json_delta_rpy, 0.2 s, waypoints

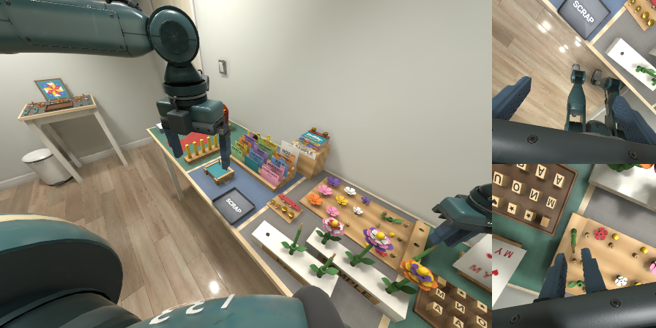R 461 -355 160, -1 0 -100, -13 99 0, 21. L 353 222 341, 0 0 -100, 0 -100 0, 110. Base. Camera 110 29 552, 74 27 -62, 34 -94 0

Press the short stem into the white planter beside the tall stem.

{"right": {"position": {"x": 0.3, "y": -0.1, "z": -30.3}, "rotation": {"roll": 0.0, "pitch": 0.0, "yaw": 0.7}}, "left": {"position": {"x": -0.1, "y": 0.1, "z": -0.7}}, "base": {"forward": -0.2, "left": 0.1, "turn_left": 0.0}}
